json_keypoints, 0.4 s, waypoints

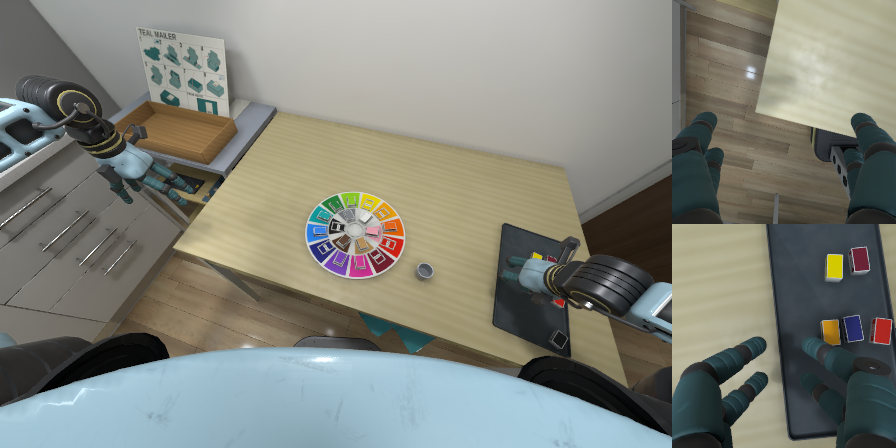R 320 -430 84, 38 -20 -91, -47 -88 -1, 30, tips 19 -23 131, 19 23 131, -19 23 131, -19 -23 131. L 439 443 195, 0 0 -100, 0 -100 0, 112, tips 19 66 131, 19 -66 131, -19 -66 131, -19 66 131. Base. Camera 120 4 612, 52 3 -85, 5 -100 0
{"right": {"points": [274.8, -406.8, 192.9, 331.5, -408.4, 84.3, 308.1, -452.2, 84.1], "thumb": [18.6, -22.7, 131.0], "index": [18.6, 23.2, 130.7], "middle": [-18.6, 22.7, 130.8], "ring": [-18.6, -23.1, 131.1]}, "left": {"points": [439.1, 443.4, 315.3, 438.8, 377.5, 195.3, 438.8, 509.2, 195.3], "thumb": [18.6, 66.1, 131.0], "index": [18.6, -66.1, 131.0], "middle": [-18.6, -66.1, 131.0], "ring": [-18.6, 66.1, 131.0]}, "base": [0.0, 0.0, 0.000]}

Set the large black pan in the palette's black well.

{"right": {"points": [172.1, -497.8, 168.2, 224.4, -517.0, 59.1, 188.4, -551.2, 59.1], "index": [18.6, 23.3, 130.6], "middle": [-18.6, 23.1, 130.9], "ring": [-18.6, -23.1, 131.0]}, "base": [0.0, -0.1, 0.000]}
